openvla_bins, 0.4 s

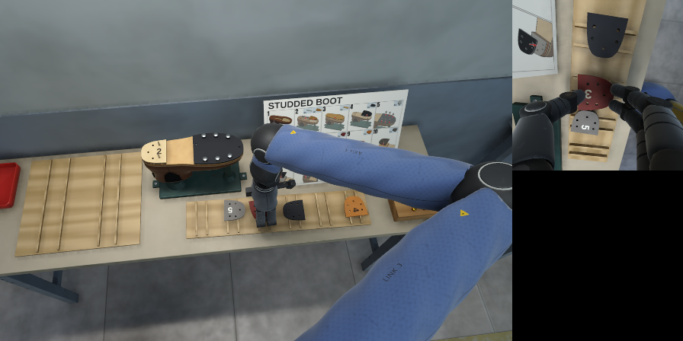R 19 114 1137, -2 45 89, 15 88 -44, 42, tips 0 -33 176, 15 31 178, -15 31 178. Base. Camera 1898, 2 -46 -89

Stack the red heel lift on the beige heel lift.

128 125 123 128 128 128 45 128 128 128 128 128 128 128 128 128 128 128 128
